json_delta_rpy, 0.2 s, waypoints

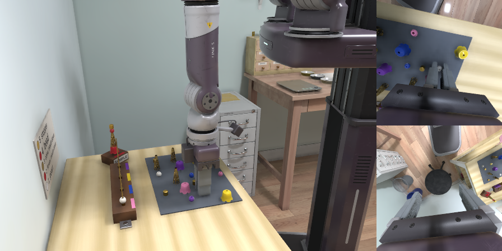R 322 -138 330, 0 0 -100, 0 100 0, 94. L 315 348 18, 0 0 -100, -33 94 0, 13. Base. Camera 285 980 431, 9 -92 -37, -100 -9 -2

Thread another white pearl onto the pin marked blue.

{"right": {"position": {"x": 0.1, "y": 0.2, "z": 0.0}, "rotation": {"roll": 0.1, "pitch": 0.0, "yaw": 0.0}}, "left": {"position": {"x": 1.1, "y": -0.2, "z": 8.4}, "grip": 0.12}, "base": {"forward": -0.2, "left": 0.0, "turn_left": 0.0}}
